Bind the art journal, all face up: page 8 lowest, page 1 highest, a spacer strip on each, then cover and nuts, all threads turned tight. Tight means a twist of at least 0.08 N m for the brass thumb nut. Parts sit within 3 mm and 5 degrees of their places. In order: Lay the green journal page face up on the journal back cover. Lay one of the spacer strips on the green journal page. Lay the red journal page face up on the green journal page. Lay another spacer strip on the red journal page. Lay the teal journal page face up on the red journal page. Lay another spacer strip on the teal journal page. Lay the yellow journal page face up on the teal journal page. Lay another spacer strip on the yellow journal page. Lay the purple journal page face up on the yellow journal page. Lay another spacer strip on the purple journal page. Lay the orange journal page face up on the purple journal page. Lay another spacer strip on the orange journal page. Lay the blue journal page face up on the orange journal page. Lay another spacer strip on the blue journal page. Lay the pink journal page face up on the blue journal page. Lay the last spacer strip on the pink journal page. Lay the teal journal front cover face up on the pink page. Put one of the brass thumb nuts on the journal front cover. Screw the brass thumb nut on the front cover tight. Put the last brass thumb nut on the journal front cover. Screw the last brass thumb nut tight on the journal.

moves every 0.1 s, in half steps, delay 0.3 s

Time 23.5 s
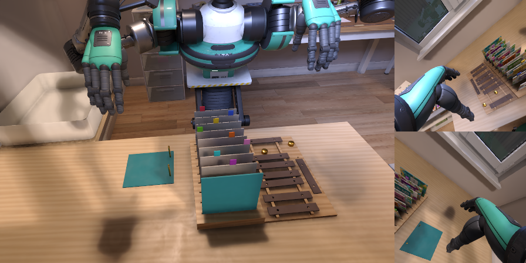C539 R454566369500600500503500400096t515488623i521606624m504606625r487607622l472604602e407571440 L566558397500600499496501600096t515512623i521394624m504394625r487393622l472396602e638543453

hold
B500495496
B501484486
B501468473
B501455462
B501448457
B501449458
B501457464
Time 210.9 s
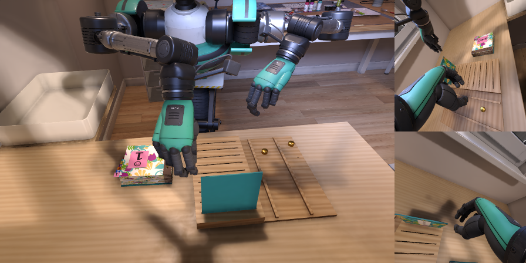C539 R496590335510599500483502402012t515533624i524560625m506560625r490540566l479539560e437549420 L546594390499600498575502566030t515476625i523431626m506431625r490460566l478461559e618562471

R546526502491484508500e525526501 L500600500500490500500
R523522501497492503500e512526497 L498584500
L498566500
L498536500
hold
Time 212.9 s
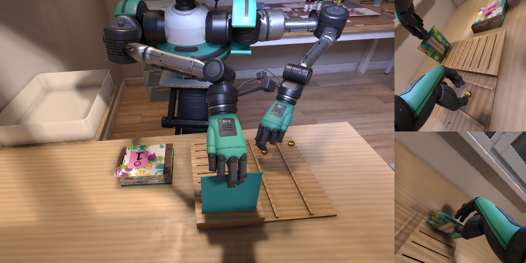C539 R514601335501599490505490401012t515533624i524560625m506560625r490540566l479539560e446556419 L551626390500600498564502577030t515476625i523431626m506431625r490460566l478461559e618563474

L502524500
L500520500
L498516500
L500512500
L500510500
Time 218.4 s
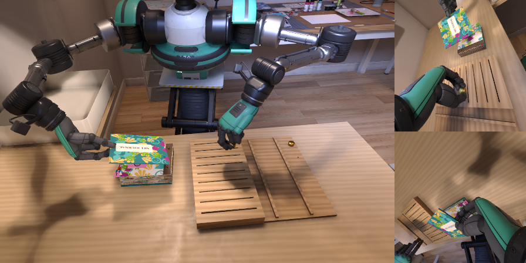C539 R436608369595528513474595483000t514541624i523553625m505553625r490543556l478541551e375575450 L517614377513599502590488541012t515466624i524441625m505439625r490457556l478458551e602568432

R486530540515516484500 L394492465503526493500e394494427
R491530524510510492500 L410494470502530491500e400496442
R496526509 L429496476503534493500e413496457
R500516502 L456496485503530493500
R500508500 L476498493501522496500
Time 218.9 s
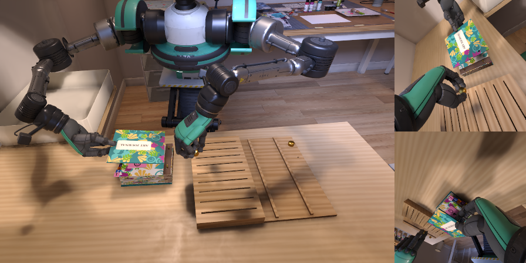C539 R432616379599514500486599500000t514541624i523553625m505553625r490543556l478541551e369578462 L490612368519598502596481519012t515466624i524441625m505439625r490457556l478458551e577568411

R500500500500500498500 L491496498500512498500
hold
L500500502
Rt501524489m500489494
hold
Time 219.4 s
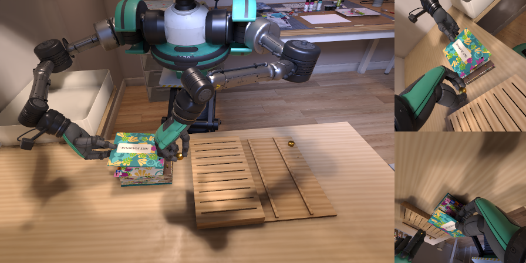C539 R432618379599513500487599501000t514540624i523553625m505553625r490543556l478541551e369579462 L484612366523597500597477503012t515466624i524441625m505439625r490457556l478458551e567567407

hold
R513502501498502500500
R523506501498504500500
R525508501498504498500
R520508500496504499500
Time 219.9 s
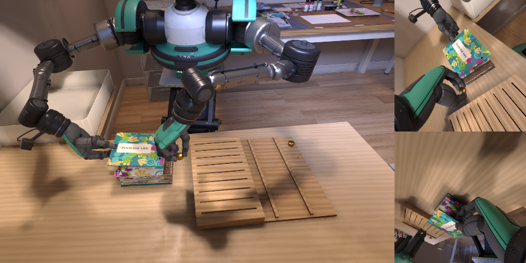C539 R433618379599513500487599500000t514541624i523553625m505553625r490543556l478541551e369579462 L484612366523597500597477503012t515466624i524441625m505439625r490457556l478458551e567568407

R512510499
R504514499
R500510500
hold
hold
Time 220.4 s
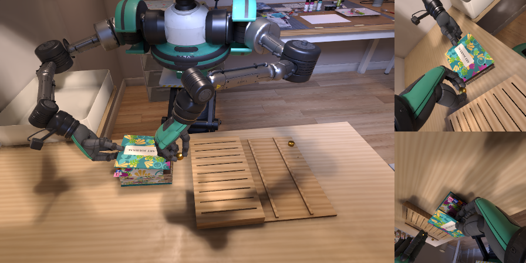C539 R437621379599513497487599498000t514541624i523553625m505553625r490543556l478541551e369580462 L484612366523597500597477503012t515466624i524441625m505439625r490457556l478458551e567568407

R500502502502500500500
R500506500 Li498509497m501507497
R500508500502498500500
R500506500
R500506502
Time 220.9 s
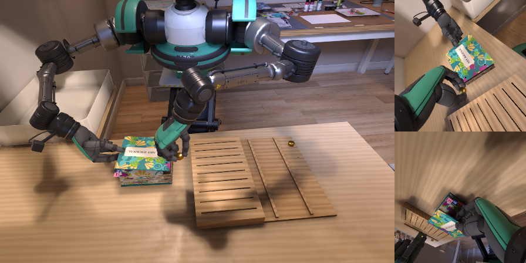C539 R437622379599513497487599499000t514541624i523553625m505553625r490543556l478541551e369580462 L484612366523597500597477503012t515466624i524441625m506439625r490457556l478458551e567568407

R500508502
R502508500
R502504500500500502500
hold
R500500500500500502500
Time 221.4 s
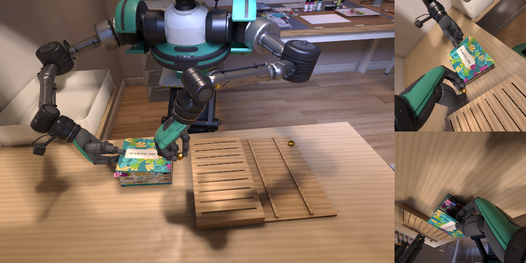C539 R437624379599513498487599499000t514541624i523553625m505553625r490543556l478541551e370581461 L484612366523597500597477503012t515467624i524441625m507439625r490457556l478458551e567568407

R500500500500500502500
hold
R500498502500500502500
R501500504498500502500
R500498502499500504500
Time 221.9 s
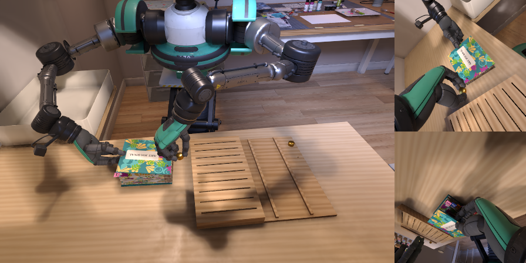C539 R437625378599514498486599500000t514541624i523553625m505553625r490543556l478541551e370581461 L484612366523597500597477503012t515467624i524441625m507439625r490457556l478458551e567568407

R500498502499500506500
R500496500500500510500
R500496500499500515500
R500494498500500518500
R500494500498500521500
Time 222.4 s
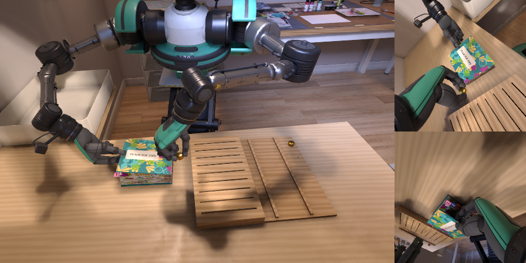C539 R437625379598519498481598499000t514541624i523553625m505553625r490543556l478541551e370580461 L484612366523597500597477503012t515467624i524441625m507439625r490457556l478458551e567568407

R498496500499500523500
R498496500499500523500
R500498500499500516500
hold
hold
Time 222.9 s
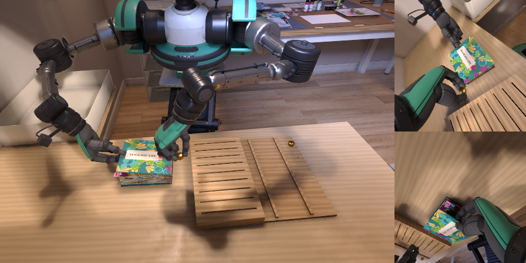C539 R437624379593536498464593499000t514541624i523553625m505553625r490543556l478541551e370577459 L484612366523597500597477503012t515467624i524441625m507439625r490457556l478458551e567568407

R498498500
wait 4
R498500500
hold
hold
R498498500500500510500t500512496i499493497m500494497 L498498500500494500500
R500496500500500520500t501500500i500499500m500499500 L498498500498488500500
R502494500499500525500t500499500i500501500m500501500 L496500501497480503500
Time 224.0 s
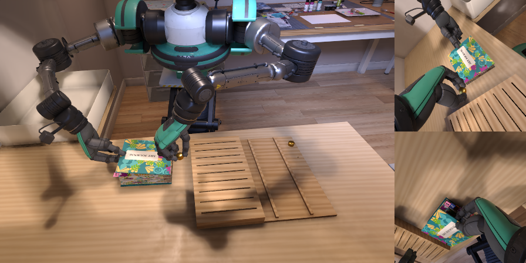C539 R437625379592539498461592499000t514541624i523553625m505553625r490543556l478541551e370577459 L484612366523597500597477503012t515467624i524441625m507439625r490457556l478458551e567568407

R504496499499500525500t500499500i500502500m500501500 L497500503497474505500
R504496501498500521500t500499499i499502499m500502499 L495500503497470505500t502487496
R502496500499500516500t500498499i499502499m500502499e504486489 L493500504497468503500
R494498501t500496500i499504500m500504500 L492500502497468503500
R484496501i500503500m500503500 L494500501495468503500
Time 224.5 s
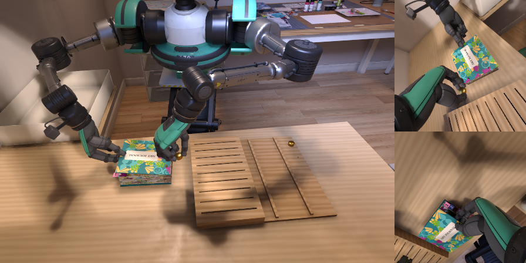C539 R437624378584554498446584498002t514539624i523556626m505555626r490543556l478541551e372574455 L483612366521598501596480518012t515467624i524441625m507439625r490457556l478458551e569567408

R465492501t500498500 L494500501495468503500
R455482499502500498500 L493500504495468505500e507490503
R465466501504498489500i501500500r500499502l500499501 L493500504497470505500
R492452502506496480500t501499500m501500500r500498506l501498505 L495500503497470503500
R533464503505496474500t501499501r500499504l500499504 L495500503497468503500
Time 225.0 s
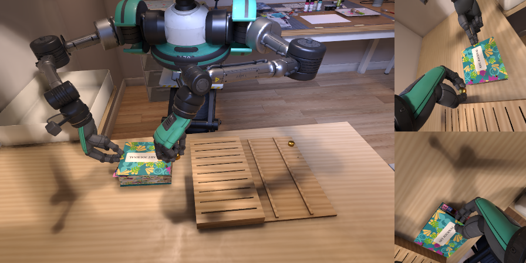C539 R432623378581558498442581499010t514535624i522560625m505559625r490543556l478541551e370572457 L481612367517598503588483545012t516467624i524441625m507439625r490457556l478458551e571566409

R570484501503498475500r500497504l501499503 L495500503495468503500
R587502504501500475500r500498504l500500502 L495500503495470503500
R584508502499500478500 L494500501497470503500
R566520502499500484500l500500502 L494500501497468505500
R546530502500500492500m501500500r500500502 L493500504497468505500
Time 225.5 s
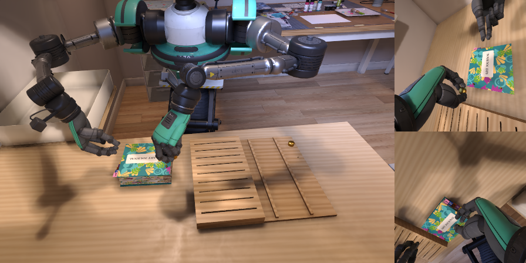C539 R438616379590543501457590500011t515534624i523560625m506559625r490540561l478540555e371574455 L479613367513599504573488568012t516467624i524441625m507439625r490457556l478458551e571565409

R523530501l500500502 L493500504497468503500e489492496
R508520500r500501501 L493500504495470503500
R500510500m500501500r500501501l501500502 L494498501495470503500
L495502503497468503500
Rm500505501 L494500501497468503500
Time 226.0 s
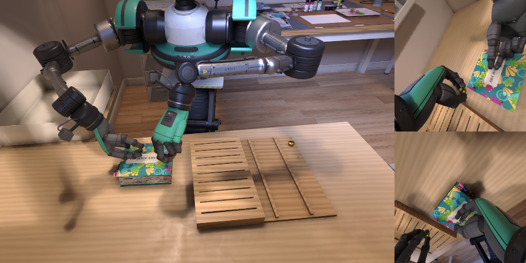C539 R451621379594534501466594500010t515534625i523560625m506558625r490539565l478539558e374578453 L477613368508600504551492585012t516467624i524441625m507439625r490457556l478458551e569564408

Rm500506502 L494502501497468503500
L492500502497470503500
Rm500507502 L493500504497470503500
Rm500507501 L495500503495470503500e478494494
Rm500508501 L494500501495468503500
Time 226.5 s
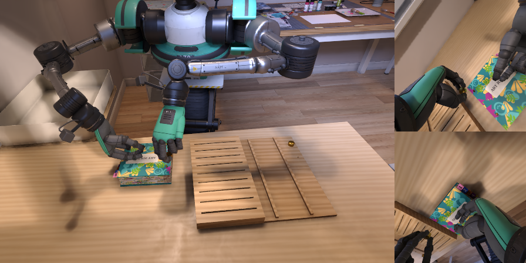C539 R451621379594535501465594500009t515534625i523560625m506556624r490540566l479539560e374578453 L476613369504600502526497597012t516467624i524441625m507439625r490457556l478458551e564565406

L494502501497470503500
Rm501508502 L494504501498476502500
Rm501508502 L496512501498486502500
Rm501509502 L498518498
L500516498500498500500
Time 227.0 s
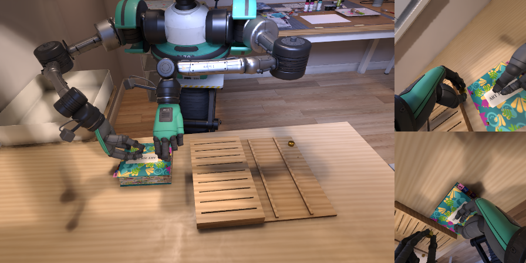C539 R451621379594535501465594500010t515534625i523560625m506558624r490540566l479539560e374577453 L474614369501600500500500600012t516467624i524441625m507439625r490457556l478458551e559565405

Rm500509502 L500508498
hold
hold
hold
hold
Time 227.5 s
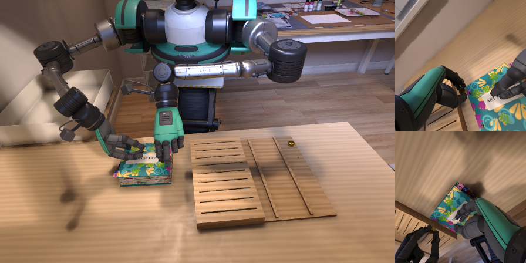C539 R451621379594535501465594500011t515534625i523560625m506559625r490540566l479539560e374577453 L474617369500600499495501600012t516467624i524441625m507439625r490457556l478458551e558567405

L495512503
L491522504t502488497m499506498
L493526504i498508497
L498520500t502488497m500505498
L500518500i498507498m500504498
L500514500t501488497
L500510498
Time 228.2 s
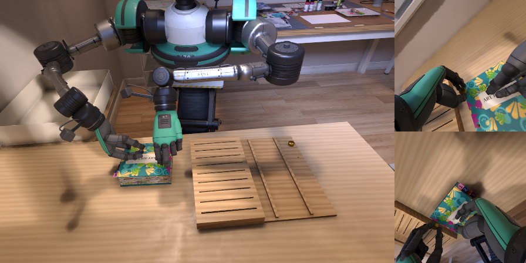C539 R451621379594535501465594500011t515534625i523560625m506560625r490540566l479539560e374577453 L473620370500600499495501600012t516468625i524441625m506440625r490457556l478458551e557569405

L500506498
L500506498
L500508500
Le502496500
hold
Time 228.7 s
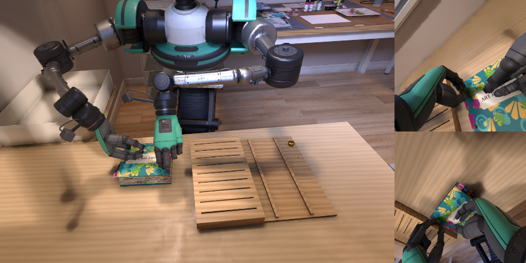C539 R451621379594535501465594500011t515534625i523560625m506560625r490540566l479539560e374577453 L473623370500600499495501600012t516468625i523441626m506440624r490457556l478458551e556570405

hold
L500500498
L500496498
L500494500
L500494500
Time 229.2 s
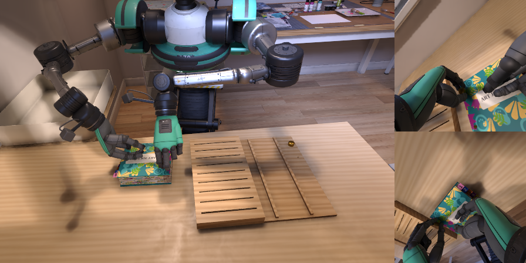C539 R451621379594535501465594500011t515534625i523560625m506560625r490540566l479539560e374578452 L473623370500600499495501600012t516467625i523441626m506440624r490457556l478458551e556569405

hold
Lt500488496i499506497m500503499
hold
hold
hold
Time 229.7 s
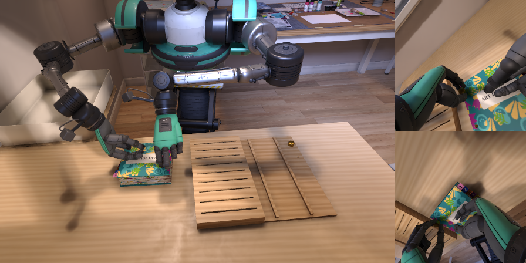C539 R451621379594535501465594500011t515534625i523560625m506560625r490540566l479539560e374577452 L473622370500600499495501600012t516467625i523441626m506440624r490457556l478458551e557569405

Rm501507501
hold
L500502498
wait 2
Rm500508502
hold
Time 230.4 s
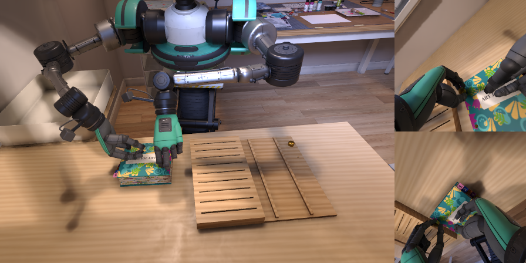C539 R451621379594535501465594500011t515534625i523560625m507560625r490540566l479539560e374577453 L473623370500600499495501600012t515467624i523441625m506439625r490457556l478458551e557569405

hold
L498502500
hold
L498504498
Rm500507501 L500504498
L500506498
L500506500
L498506500
L498504500
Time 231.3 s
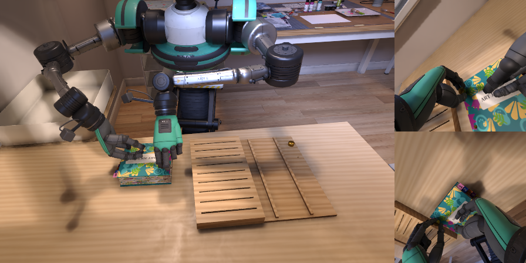C539 R451621379594535501465594500011t515534625i523560625m506560625r490540566l479539560e374577453 L473624370500600499495501600012t515467624i523441625m506439625r490457556l478458551e556569405

Lt500490497i499507498m500505498
hold
hold
L498498500500518500500
L498496502500542500500
L500498502502570500500e560490512
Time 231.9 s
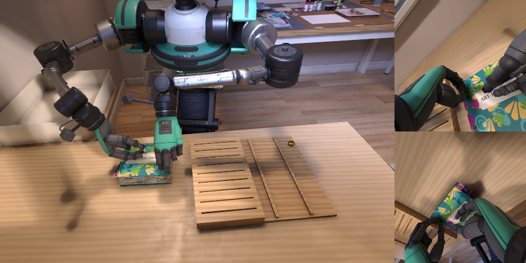C539 R451621379594535501465594500011t515534625i523560625m506560625r490540566l479539560e374577452 L473624370500600499496501600012t515466624i523441625m506439625r490457556l478458551e556570405

Re497498503 L500498502502592500500
L500498502502604500500
Rm501507501 L502498502502606502500
L502498500502600502500e534490513
L500498498500594502500
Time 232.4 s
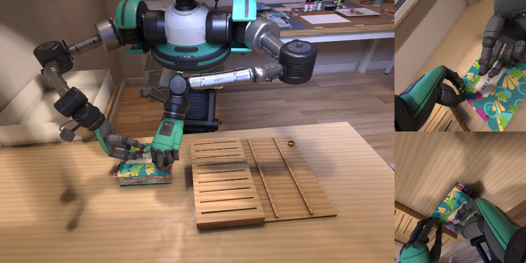C539 R451621379593536501464593500011t515534625i523560625m506560625r490540566l479539560e374577452 L473624370501600499554500584012t514466624i523441625m506438625r490457556l478458551e569568408

Rm501507502 L499498496500590502500
L499498496502588502500
L499498496502590500500t502489497
L499498496500598500500
L499498496500604500500e424518481
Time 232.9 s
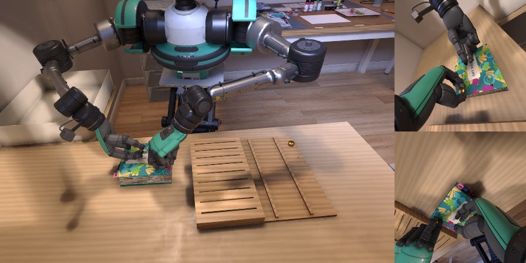C539 R451621379594535501465594500011t515534625i523560625m507560626r490540566l479539560e374577452 L473624370500600499598500518012t515467624i523441625m506439625r490457556l478458551e572570409

L499498496500608500500
Rm500506501 L499498496502608500500
L500500498502608498500e375484490
L500498498500608498500
Rm500506501 L500498498499608496500
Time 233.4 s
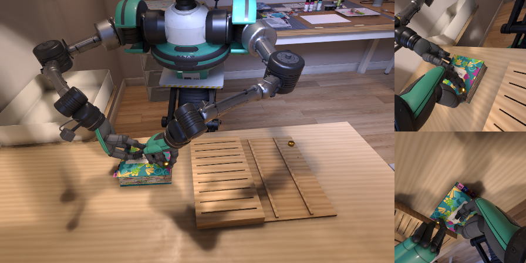C539 R451621379594535501465594500011t515534625i523560625m507560626r490540566l479539560e374577452 L473624369499600499576500435012t516467624i523441625m506440625r490457556l478458551e552575405

L498498498499600496500
L498498498499580496500
L498498498499554496500t498489497m500504499
L500498500499528496500
hold
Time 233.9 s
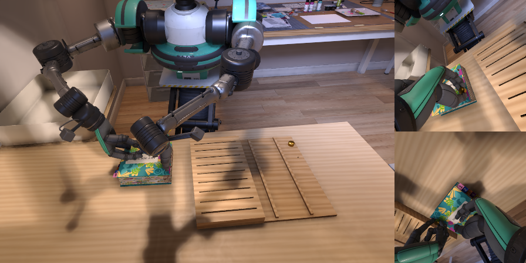C539 R451621379594535501465594500011t515534625i523560625m506560626r490540566l479539560e374577452 L473625369498600500500500400012t517467624i524441625m506440624r490457556l478458551e520571408

Rm500505501
hold
Lt499492498i499504499m500502499
Rm501506501 L500498502t500498500i500501500m500501500
L498498502500494498500t500501500i500499500m500499500e511492496
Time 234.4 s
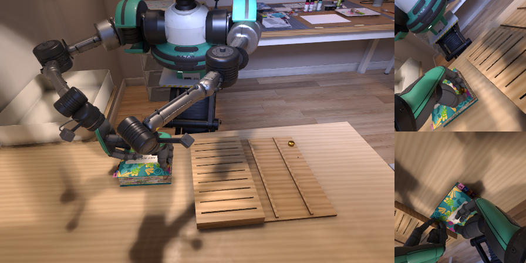C539 R451621379593536501464593500011t515534625i523560625m506560625r490540566l479539560e374576452 L473625370499600500488500401012t516467625i524441625m506440625r490457556l478458551e515571410

L498498502500478498500t500501500i500498500m500498500
L500498500500454498500t499501499i500498500m500497500
L502500500500426500500t499501499i500497500m500497500
L502500498498404500500t500502499i500497500m500497500e627508473
L502500500498394500500
L502500500500392502500
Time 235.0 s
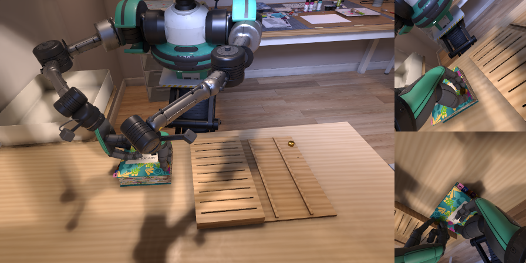C539 R451621379594535501465594500011t515534625i523560625m507559625r490540566l479539560e374577452 L472624370500600499509499400018t516471625i524439625m506438625r490457556l478458551e527571406

L502500500500390502500t499500500i500499500r500502504l500500502e628500507
Rm500507501 L500500498500390502500r500501504l501502505
L500500500498390502500t499499500i500499500r500503504l500501503
L500500500498394502500r500501505l501502505e584466519
L500500500498404502500r500501505
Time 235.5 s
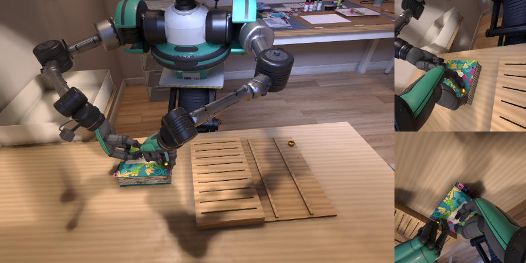C539 R451621379594535501465594500011t515534625i523560625m507560625r490540566l479539560e374576453 L472624370501600499585499447023t516473624i524436625m506435625r490458558l478458552e558571405

L498500498498412502500r500499503
L498500498498418500500r500500502l500500502
L498500500500420500500
L498500500500418502500r500500501
L498500500500410500500r500500501
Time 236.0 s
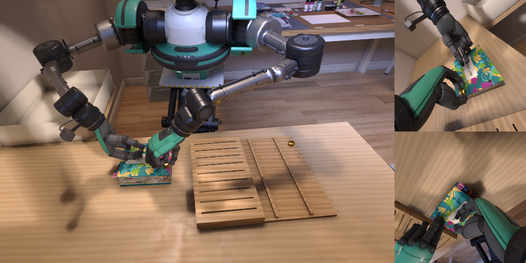C539 R451621379594535501465594500011t515534625i523560625m506559625r490540566l479539560e374577452 L472624370500600499596500530022t515472624i524435625m506435625r490460565l479461558e572561409

L498500498500402500500
Rm500508502 L497500497498396500500
L499500496498392500500
L500500498498390498500e412504482
L500500498500390498500
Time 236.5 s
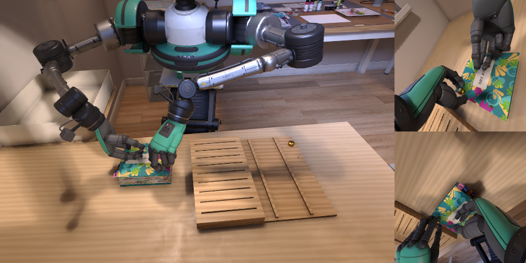C539 R451621379594535501465594500011t515534625i523560625m506560625r490540566l479539560e374577452 L472624370500600500548500588022t515472624i524435625m506435625r490460566l478461560e565558407

L500502498500392498500e400512491
L500504500500392500500
L500502500500390498500e405524504
L500500500502392498500e404504510
Rm501506501 L500500500502410500500e423490512
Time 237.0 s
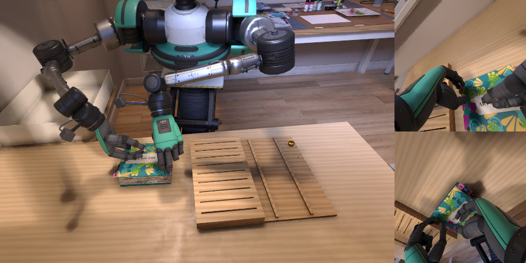C539 R451621379594535501465594500011t515534625i523560625m506560625r490540566l479539560e374577452 L472624370499600499457501590022t515472624i524435625m506435625r490460566l478461560e543561404

L500500500500434500500e445484512
L500500500500462500500
hold
hold
hold
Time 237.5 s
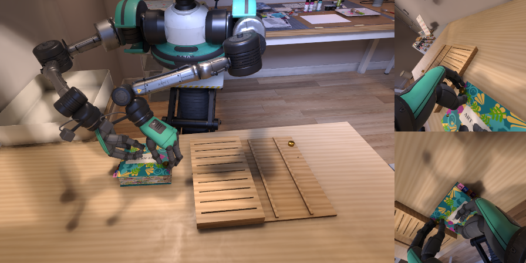C539 R451621379594535501465594500011t515534625i523560625m506560625r490540566l479539560e374576452 L472624370500600499407500536022t515472624i524435625m506435625r490460566l478461560e526560406

Rm500506501 Lt500496500i500505500m500504500
L502502498t500495500
Lt500495500i500505500m500505500
Lt500496500i500500499m500505500
Lt500499500i500502500m499500500
Lt500494498i499504499m500501499r500500499l501500499
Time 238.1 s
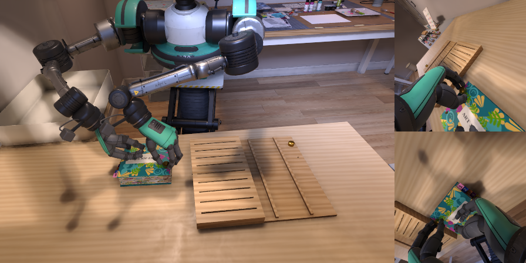C539 R451621379594535501465594500011t515534625i523560625m506560625r490540566l479539560e374576452 L472624370500600499406500533016t515469624i524438626m506438625r490460566l478461560e526560406

Lt500492497i499506499m500503498r500500497l501500497
hold
Lt501492498m500504499r500500497
Lr500500497l500500498
L500500498500506500500t501491498l500500498
L500500498500524500500t500491498r500500497l501499498
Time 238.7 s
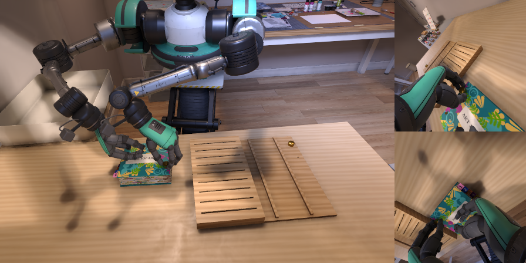C539 R451621379594535501465594500011t515534625i523560625m506560625r490540566l479539560e374576452 L472624370500600499406500533013t515468624i524440626m506439625r490460563l479461557e526560406

L500500498500548500500i499505498m500504498r500499497l501499498e532474495
L500500498502578500500l500499498
L500500498502598500500r500499497l500500498
L500500498502606500500t501490497l500500498e585468496
L500500500500606500500t501489497i499505499m499505498r500499498l500499498
